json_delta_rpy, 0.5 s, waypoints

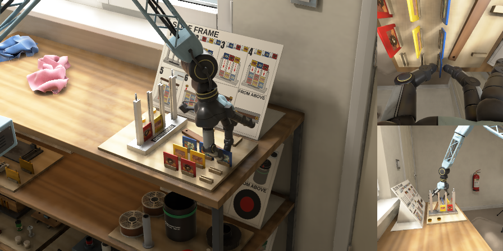R 551 -520 62, 8 -21 -97, 99 -6 9, 15, tips 0 -20 176, 30 125 157, 0 18 178, -30 124 157. Camera -780 -1179 1075, 73 42 -53, 48 -88 -3

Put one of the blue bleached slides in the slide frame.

{"arm": {"position": {"x": 0.0, "y": -0.2, "z": -0.1}, "grip": 0.00, "thumb": {"thumb_x": 0.0, "thumb_y": 8.9, "thumb_z": 0.0}, "index": {"index_x": 0.0, "index_y": 0.0, "index_z": 0.1}, "middle": {"middle_x": 0.0, "middle_y": -7.7, "middle_z": 0.1}, "ring": {"ring_x": 0.0, "ring_y": -0.5, "ring_z": 0.4}}}
